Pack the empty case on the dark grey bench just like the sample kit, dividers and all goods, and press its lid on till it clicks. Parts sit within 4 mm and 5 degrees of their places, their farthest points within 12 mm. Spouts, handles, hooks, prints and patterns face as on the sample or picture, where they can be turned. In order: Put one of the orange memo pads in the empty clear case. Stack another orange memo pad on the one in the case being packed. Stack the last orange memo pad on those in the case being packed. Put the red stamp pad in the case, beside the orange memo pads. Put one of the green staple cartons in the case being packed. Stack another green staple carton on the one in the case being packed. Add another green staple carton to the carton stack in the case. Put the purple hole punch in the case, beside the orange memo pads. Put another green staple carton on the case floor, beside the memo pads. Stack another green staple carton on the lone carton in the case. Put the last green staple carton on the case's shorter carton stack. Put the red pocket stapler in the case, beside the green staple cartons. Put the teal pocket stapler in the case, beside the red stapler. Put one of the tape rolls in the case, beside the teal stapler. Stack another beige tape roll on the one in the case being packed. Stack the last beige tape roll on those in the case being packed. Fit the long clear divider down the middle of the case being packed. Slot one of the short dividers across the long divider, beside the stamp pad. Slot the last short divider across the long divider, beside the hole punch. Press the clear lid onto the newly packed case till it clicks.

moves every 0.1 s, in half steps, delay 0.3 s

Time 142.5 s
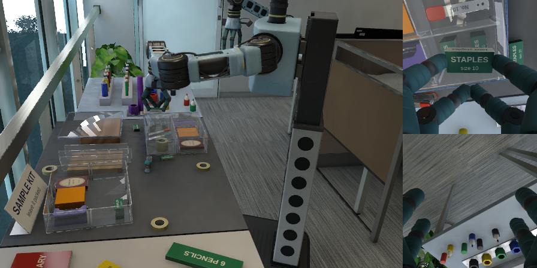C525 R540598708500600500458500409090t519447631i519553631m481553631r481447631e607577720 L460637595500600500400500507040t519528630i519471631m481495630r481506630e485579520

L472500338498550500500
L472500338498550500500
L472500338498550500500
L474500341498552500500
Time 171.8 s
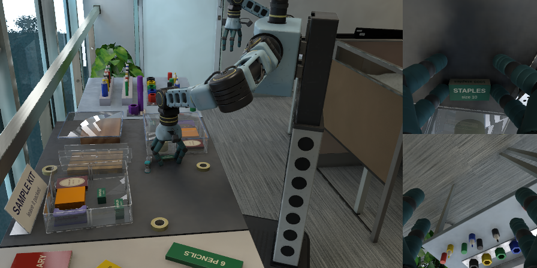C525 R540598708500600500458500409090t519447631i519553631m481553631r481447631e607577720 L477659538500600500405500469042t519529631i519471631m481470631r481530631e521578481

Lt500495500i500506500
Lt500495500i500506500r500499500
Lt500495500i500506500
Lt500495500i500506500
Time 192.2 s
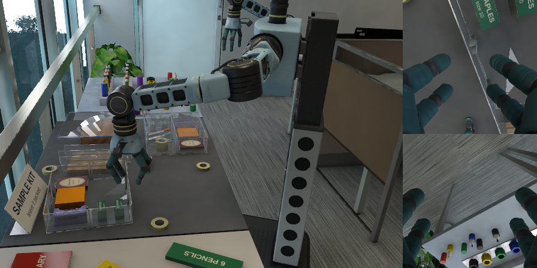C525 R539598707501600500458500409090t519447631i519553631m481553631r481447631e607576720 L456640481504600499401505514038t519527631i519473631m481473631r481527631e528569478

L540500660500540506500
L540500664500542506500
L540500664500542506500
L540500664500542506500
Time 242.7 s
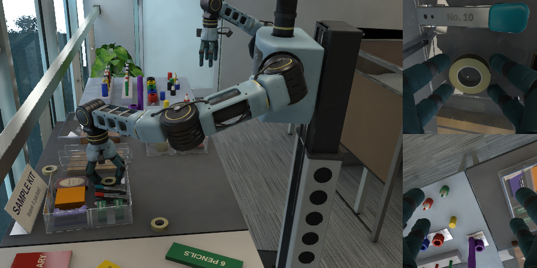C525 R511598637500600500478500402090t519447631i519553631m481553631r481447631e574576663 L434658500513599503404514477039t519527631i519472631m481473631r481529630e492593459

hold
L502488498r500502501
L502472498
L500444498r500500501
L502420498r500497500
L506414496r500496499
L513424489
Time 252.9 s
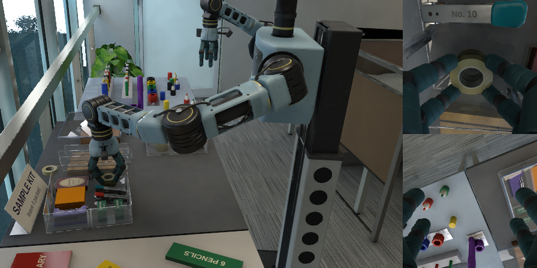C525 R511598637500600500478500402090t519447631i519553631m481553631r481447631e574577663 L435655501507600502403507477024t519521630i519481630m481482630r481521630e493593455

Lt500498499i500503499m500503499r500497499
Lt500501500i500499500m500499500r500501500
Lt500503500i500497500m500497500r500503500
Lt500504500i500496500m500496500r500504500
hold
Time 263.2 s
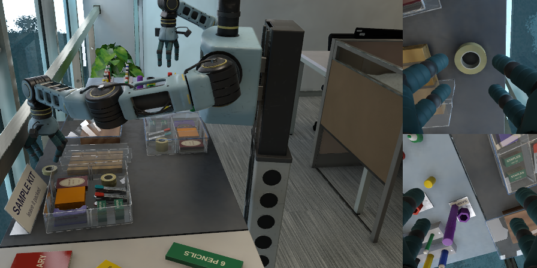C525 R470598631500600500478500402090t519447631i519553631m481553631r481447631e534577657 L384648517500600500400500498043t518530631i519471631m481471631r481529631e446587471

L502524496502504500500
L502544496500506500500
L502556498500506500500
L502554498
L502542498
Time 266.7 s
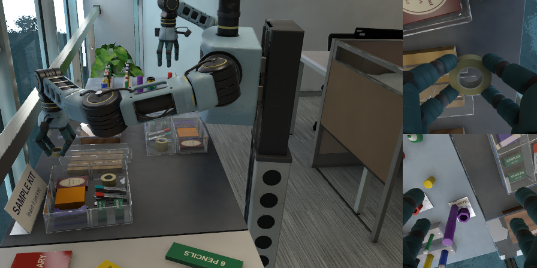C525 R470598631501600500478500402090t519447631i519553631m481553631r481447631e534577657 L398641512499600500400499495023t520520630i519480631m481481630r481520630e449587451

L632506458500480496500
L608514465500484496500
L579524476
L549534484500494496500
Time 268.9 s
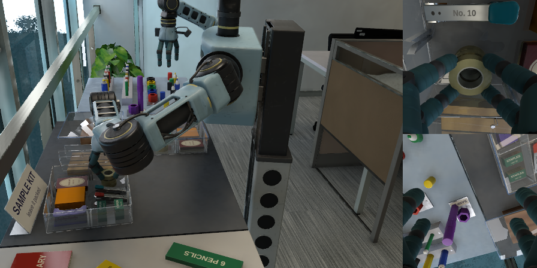C525 R470598631500600500478500402090t519447631i519553631m481553631r481447631e533576657 L435652501500600500403500477023t519520631i519480631m481481630r481520630e464594430

Li502513495m502512496r502487495
Li502513495m502512496r502487495
Lt500496499i501507498m501506498r501494498
Lt501500500i500500501m500501500r500500501
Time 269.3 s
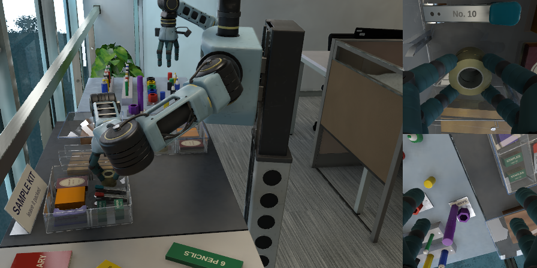C525 R470598631500600500478500402090t519447631i519553631m481553631r481447631e533576657 L435653501500600500403500477023t519520630i519480631m481481630r481520630e464594430

Lt501502500i500498500m500498500r500502500
Lt500504500i500496500m500496500r500504500
Lt499506500i500494500m500494500r500506500
Lt499506501i500493500m500493500r500506500
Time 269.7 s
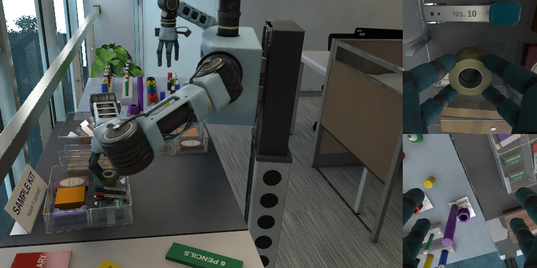C525 R470598631500600500478500402090t519447631i519553631m481553631r481447631e533576657 L435653501500600500403500477026t520521631i519479631m481479631r481522631e464594430

Li500496500m500496500r500504500
Lr500502500
L500492498
L502480498
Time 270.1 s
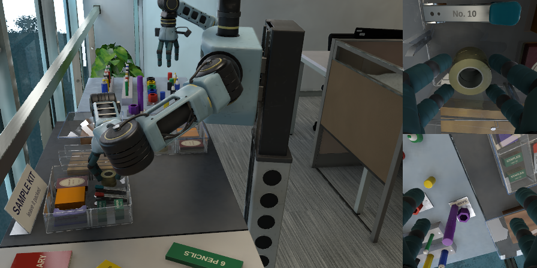C525 R470598631500600500478500402090t519447631i519553631m481553631r481447631e533576657 L435653501500600500403500477039t519528631i519472631m481473631r481528631e464594430

L502470498
L502464498
L502468498
L502478500
hold
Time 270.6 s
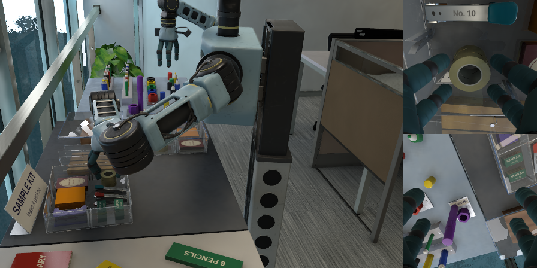C525 R470598631500600500478500402090t519447631i519553631m481553631r481447631e533576657 L435650501500600500403500476039t519528631i519472631m481473631r481528631e464593429

hold
L500498498
hold
hold
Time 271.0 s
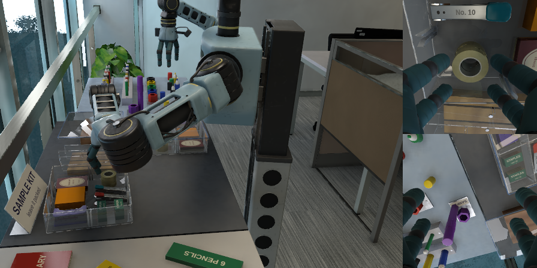C525 R470598631500600500478500402090t519447631i519553631m481553631r481447631e533576657 L435647501500600500403500477039t519528631i519472631m481473631r481528631e463592429

L502486500t500487500i500512500m500511500r500488500
L500474502500504500500
L496466510500516500500t500494499i500511500m500511500r500489500
L491466518500532500500t500496499m500505500r500495500
L485476529500552500500t500496499i500503499m500502499r500498499
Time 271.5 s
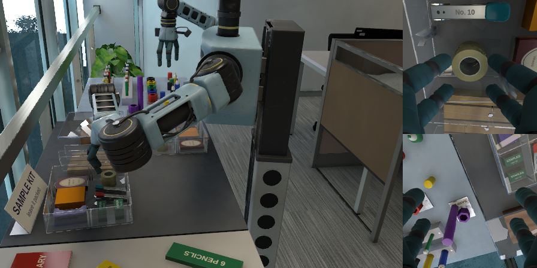C525 R470598631500600500478500402090t519447631i519553631m481553631r481447631e533576657 L435645501500600500403500477023t519519632i519480631m481479631r481521631e463591430

L478486541500570500500t500492498i500507497m500505498r500494498
L471492555500588500500t500499500i500503499m500502500r500497500
L467496562500602502500t500502501i500499501m500500501r500500501
L463496568502612502500
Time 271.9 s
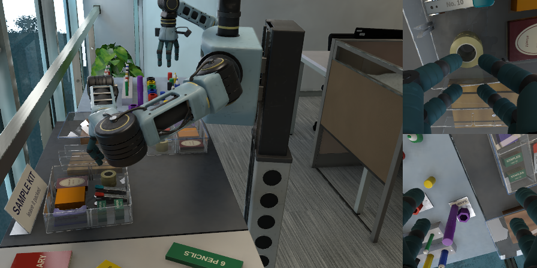C525 R470598631500600500478500402090t519447631i519553631m481553631r481447631e533576657 L432641505500600500400500500011t519513630i519486630m481485630r481515630e459590433

L461496570502616502500
L461496570502618502500
L463496568500618502500
L465496564500610502500
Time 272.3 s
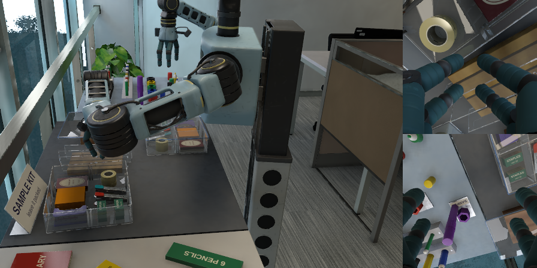C525 R470598631500600500478500402090t519447631i519553631m481553631r481447631e533576657 L427640515501600500416501554013t519515631i519486631m481485631r481514631e453589443

L469498557500596502500
L476498543502574500500
L485498529502552500500
L491498516502530502500
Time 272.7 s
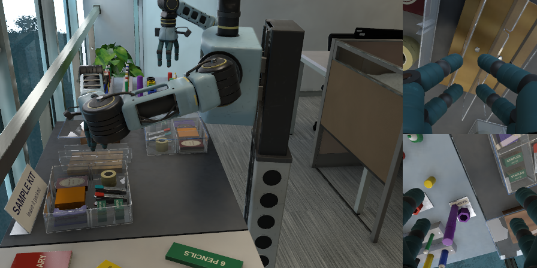C525 R470598631500600500478500402090t519447631i519553631m481553631r481447631e533576657 L421640526500600499462501593014t519515631i519485631m481485631r481515631e448587455

hold
hold
hold
hold
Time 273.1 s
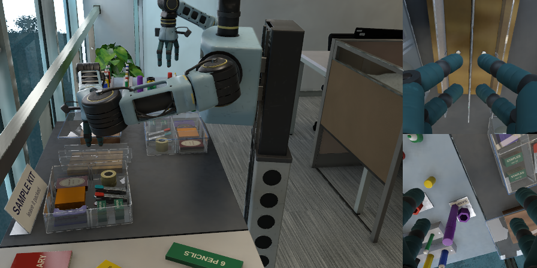C525 R470598631500600500478500402090t519447631i519553631m481553631r481447631e533576657 L418640530500600500484500599014t519515631i519485631m481485631r481515631e447586459

L502510498500500500500
L502520498
L502532498
L502538498500502500500
L502538498
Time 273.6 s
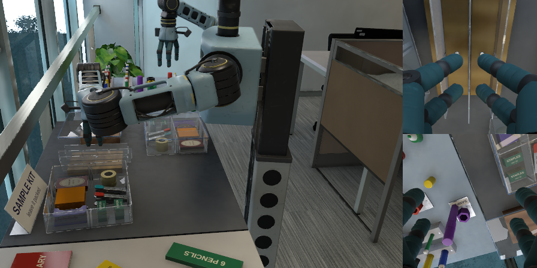C525 R470598631500600500478500402090t519447631i519553631m481553631r481447631e533576657 L418641530500600500485500599014t519515631i519485631m481485631r481515631e447586459

L502534498
L502524498
hold
hold
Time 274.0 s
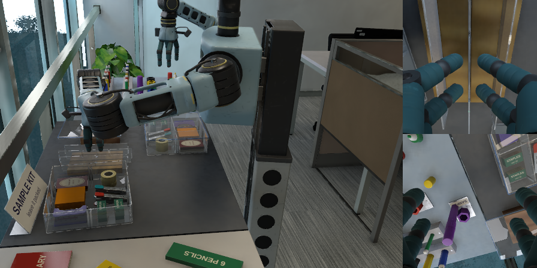C525 R470598631500600500478500402090t519447631i519553631m481553631r481447631e533576657 L418646530500600500485500599014t519515631i519485631m481485631r481515631e448589459

hold
hold
Lt500495500i500506500m500505500r500495500
hold
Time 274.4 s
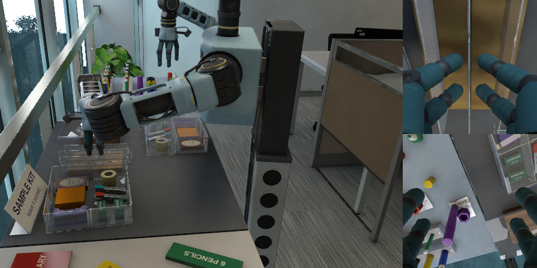C525 R470598631500600500478500402090t519447631i519553631m481553631r481447631e533576657 L418649530500600500486500599014t519515631i519485631m481485631r481515631e448589459

Lt500494500i500506500m500505500r500495500
Lt500494500i500506500m500505500r500495500
Lt500495500i500506500m500505500r500495500
Lt500495500i500502500m500505500r500495500
Lt500497499i500505498m500503499r500497499
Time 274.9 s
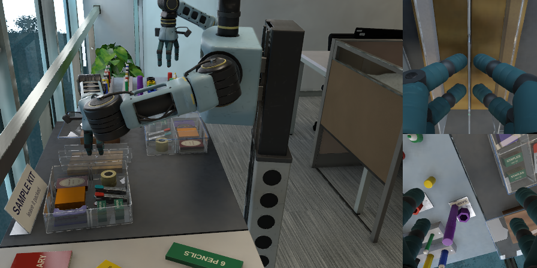C525 R470598631500600500478500402090t519447631i519553631m481553631r481447631e533576657 L418649530500600500486500599003t519510631i519491631m481490631r481510631e448589459

Lt500493496i500511494m500509495r500491495
Lt500490494i500517491m500515492r500486492
Lt500489494i500518490m500516491r500484491
Li500517491m500515492r500485492
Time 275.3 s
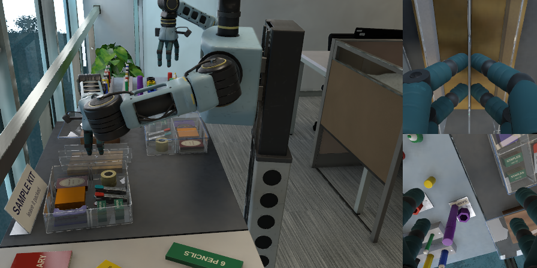C525 R470598631500600500478500402090t519447631i519553631m481553631r481447631e533576657 L418649530500600500486500599000t519507632i519492632m481492632r481507632e448589459

hold
L502496498m500514493
L502488498
L502476498
L502464498
L502452498
L502438496
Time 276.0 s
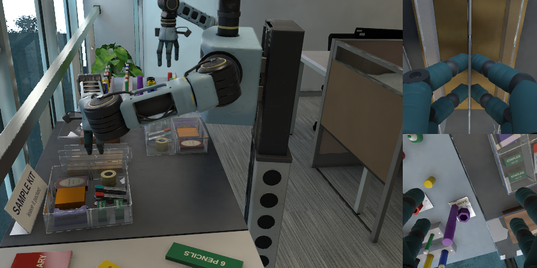C525 R470598631500600500478500402090t519447631i519553631m481553631r481447631e533576657 L418648530500600500486500599000t519506631i519493631m481493631r481506631e448589459

L502428494500504500500
L505432482500514500500
L508446468500526498500
L511466448500540498500
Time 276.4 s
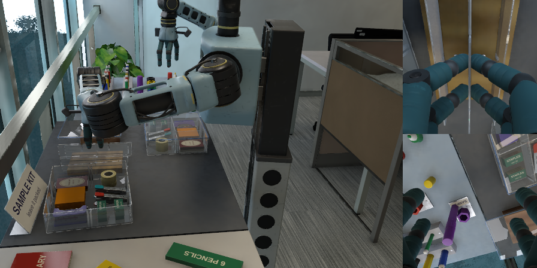C525 R470598631500600500478500402090t519447631i519553631m481553631r481447631e533576657 L418640530500600500486500599000t519506631i519493631m481493631r481506631e447585458

L513484431500554500500
L516494411500568500500
L517498397500582500500
L519500389500590500500
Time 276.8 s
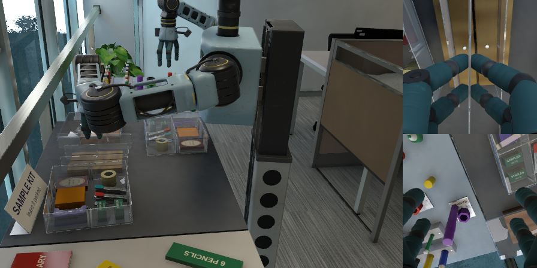C525 R470598631500600500478500402090t519447631i519553631m481553631r481447631e533576657 L419632525500600500500500600000t519506631i519493631m481493631r481506631e448582452

L522500385500594500500
L522500385498594498500
L522500383498594498500
L522500385498592498500
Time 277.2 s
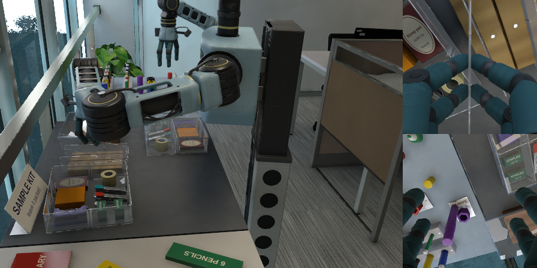C525 R470598631500600500478500402090t519447631i519553631m481553631r481447631e534577657 L422632509499600501542500591000t519506631i519493631m481493631r481506631e454581437

L521500389500590500500
L519498403500578500500
L516500421498564500500
L511504444498546500500
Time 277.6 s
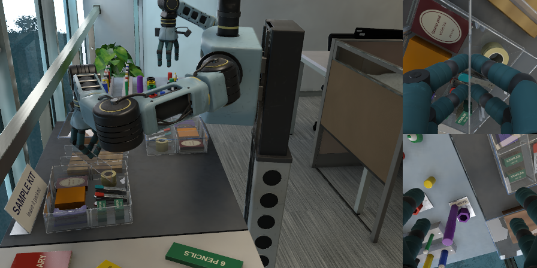C525 R470598631500600500478500402090t519447631i519553631m481553631r481447631e534577657 L425632491500600500581500558000t519506631i519493631m481493631r481506631e465579424

L506508466498528500500
hold
L502504492500506500500
hold
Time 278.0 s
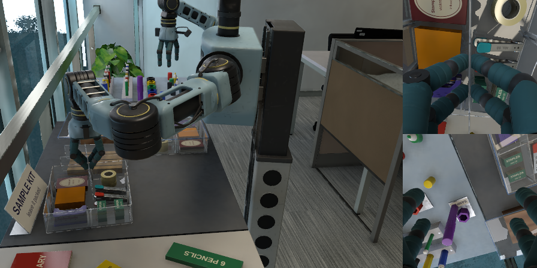C525 R470598631500600500478500402090t519447631i519553631m481553631r481447631e533576657 L427632479500600500596500528000t519506631i519493631m481493631r481506631e472578417

hold
hold
hold
L502506500
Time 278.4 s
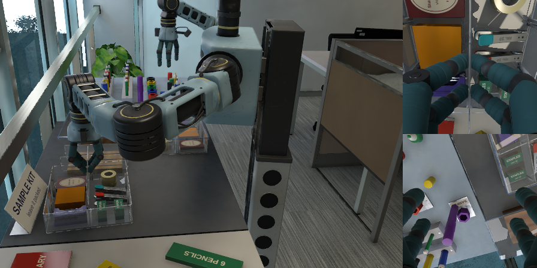C525 R470598631500600500478500402090t519447631i519553631m481553631r481447631e533576657 L427633478500600500597500524000t519506631i519493631m481493631r481506631e473578417

L504514500500502500500
L504522500
L504526500
L504528500
L502530500500500500500
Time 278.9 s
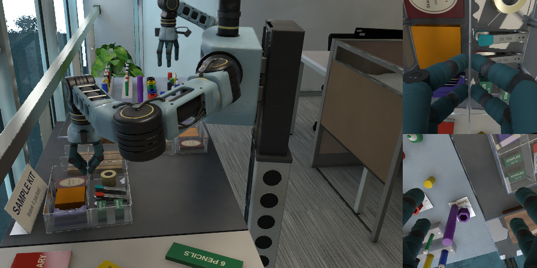C525 R470598631500600500478500402090t519447631i519553631m481553631r481447631e533576657 L427635478500600500597500523000t519506631i519493631m481493631r481506631e473579417

L502536500
L502544498
L502548498
L502546498
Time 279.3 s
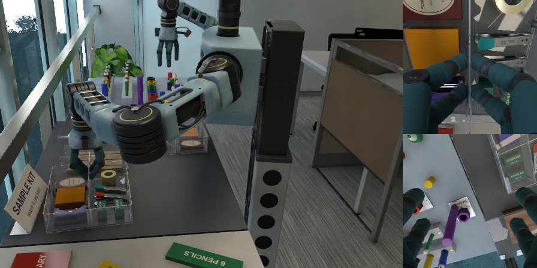C525 R470598631500600500478500402090t519447631i519553631m481553631r481447631e533576657 L427640478500600500597500523000t519506631i519493631m481493630r481507631e473580417

L502538500
L502528500
L504518500
hold
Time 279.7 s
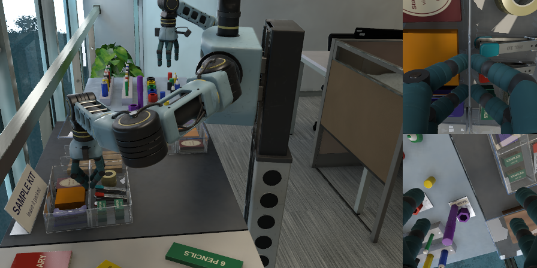C525 R470598631500600500478500402090t519447631i519553631m481553631r481447631e533576657 L427647478500600500597500523000t519506631i519493631m481493631r481506631e473582417

hold
hold
hold
Lt500495498i500509496m500507497r500493497
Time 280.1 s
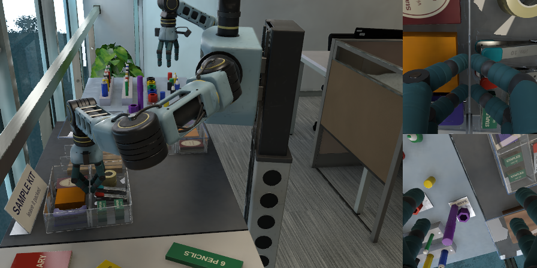C525 R470598631500600500478500402090t519447631i519553631m481553631r481447631e533576657 L427649478500600500597500523000t519506631i519493631m481493631r481506631e473583418

Lt500501500i500501500m500501500r500501500
Lt500502500i500498500m500498500r500502500
Lt500504500i500496500m500496500r500504500
Lt500507500i500493500m500493500r500507500
Li500493499m500493500
Li500496499m500496500
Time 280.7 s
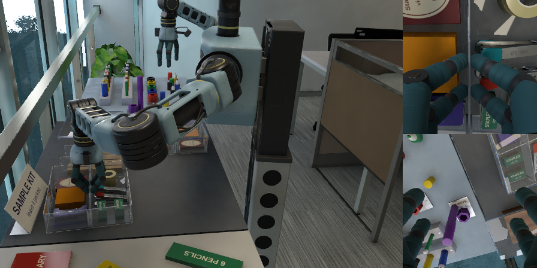C525 R470598631500600500478500402090t519447631i519553631m481553631r481447631e533576657 L427649478500600500597500523001t519508631i519491632m481491631r481508631e473583418

Lt500502500
L500492498
L500482498
L500468500
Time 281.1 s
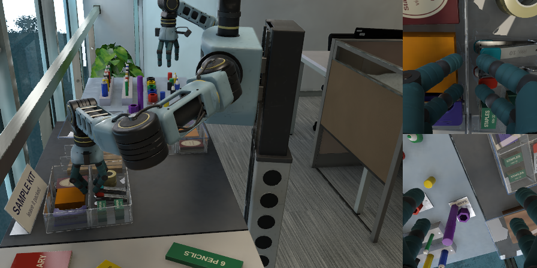C525 R470598631500600500478500402090t519447631i519553631m481553631r481447631e533576657 L427649478500600500597500523014t519514631i519484631m481485631r481514631e473583418

L502456502500498500500
L499456512500492500500
L497466526500482500500
L494480548500468500500e462500530
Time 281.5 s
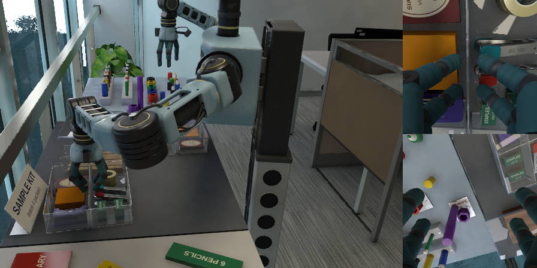C525 R470598631500600500478500402090t519447631i519553631m481553631r481447631e533576657 L427647478500600500597500523014t519515631i519485631m481485631r481515631e473582417

L489490570500452500500e448504545
L483494591500436500500
L481496607500424500500
L480496617500418500500
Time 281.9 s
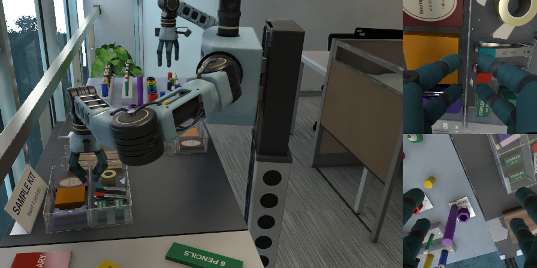C525 R470598631500600500478500402090t519447631i519553631m481553631r481447631e533576657 L426642483500600500594500533014t519515631i519484631m481485631r481515631e468582421

L480496623500414502500
L480496625500412502500
L480496625500412502500
L480496625502412502500
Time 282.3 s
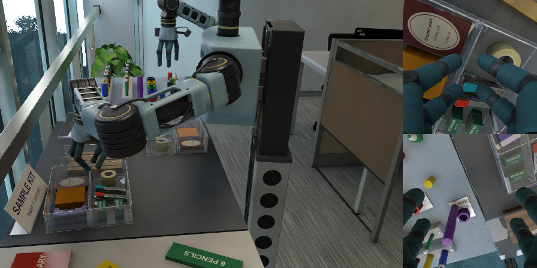C525 R470598631500600500478500402090t519447631i519553631m481553631r481447631e533576657 L423641499501600500574500568014t519515631i519484631m481485631r481515631e457584434

L480496625502412502500
L480496619502416502500
L483496609502424502500
L486496587502438502500
